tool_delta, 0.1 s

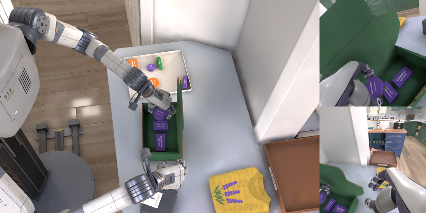R 63 1302 507, -2 79 62, 100 1 3, 26, tips 15 26 124, 23 67 125, 6 67 125, -10 40 67, -22 39 60. L 30 1464 786, 0 100 -1, -97 0 24, 47, tips 15 -15 124, 24 -76 125, 6 -77 125, -10 -43 56, -22 -41 51. Base. Camera 2443, 2 87 49, 100 -2 0

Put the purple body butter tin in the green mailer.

R500500500500500500499t500500500i500500500m500500500r500500500l500500500 L555484501500500484485t501485498i499508499m500508498r500501500l501501501 B500500500
